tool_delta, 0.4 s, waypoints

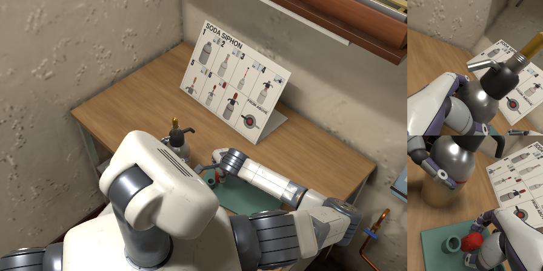R 46 1190 821, 0 100 0, -20 -1 98, 45, tips 15 17 124, 23 77 126, 6 77 125, -10 40 66, -22 39 59. L -85 1135 873, 87 26 41, 42 1 -91, 71, tips 16 -5 125, 21 -90 126, 4 -91 125, -12 -92 122, -27 -91 108. Base. Camera 1240, -1 77 64, 100 1 0

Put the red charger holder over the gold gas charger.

R500500500500500500478t500512500i500488500m500488500r500500499l500500500 L500500500500500500485t501469497i500515500m500506500r500505500l500500500 B500500500
